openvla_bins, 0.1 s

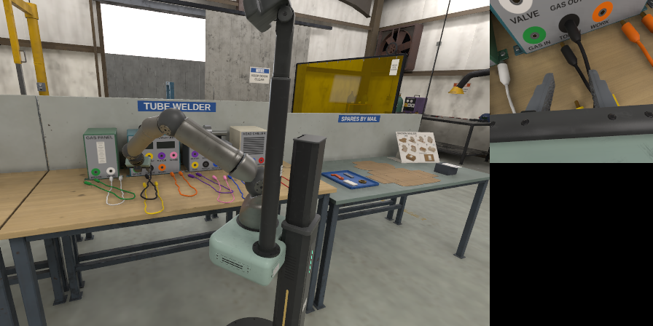R -532 35 1379, -11 40 91, 99 2 12, 45. Base. Camera 530, 5 -96 -28

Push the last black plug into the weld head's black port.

125 129 126 128 127 128 19 128 128 128
